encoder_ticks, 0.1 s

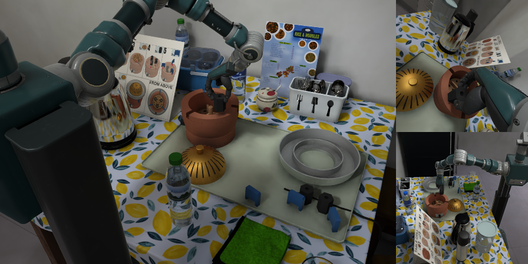R joints -36 117 -98 87 -102 -85 -155, 51 -633 218, 0 -1 -100, 99 12 0, 31, tips 15 23 124, 23 69 125, 6 69 125, -10 42 56, -22 41 51. Torso joints 808. Base. Camera -560 183 845, 53 -60 -60, -77 -63 -4
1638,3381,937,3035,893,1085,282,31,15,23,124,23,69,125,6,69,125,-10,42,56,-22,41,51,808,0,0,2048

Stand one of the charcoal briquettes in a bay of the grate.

1629,3386,1010,2986,828,1107,270,16,16,40,120,22,60,123,6,60,122,-10,42,56,-21,41,51,808,0,0,2048
